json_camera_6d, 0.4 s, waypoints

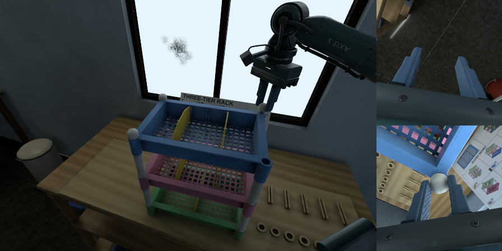R 216 -61 512, 0 80 60, -44 -54 72, 25. L -418 132 282, -1 80 60, 2 60 -80, 50. Base. Head -22 37. Camera 666, 0 -80 -60
{"right": {"position": [0.216, -0.061, 0.512], "rotation": [-0.896, 0.262, -0.359, -0.444, -0.537, 0.717], "gripper": 0.025}, "left": {"position": [-0.418, 0.132, 0.282], "rotation": [1.000, -0.003, 0.017, 0.015, 0.603, -0.798], "gripper": 0.050}, "base": [0.000, 0.000, 0.000], "head": [-0.376, 0.640]}

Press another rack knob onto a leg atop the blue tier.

{"right": {"position": [0.216, -0.041, 0.527], "rotation": [-0.896, 0.262, -0.359, -0.445, -0.537, 0.717], "gripper": 0.000}, "left": {"position": [-0.418, 0.132, 0.282], "rotation": [1.000, -0.003, 0.017, 0.015, 0.603, -0.798], "gripper": 0.050}, "base": [0.000, 0.000, 0.000], "head": [-0.376, 0.640]}
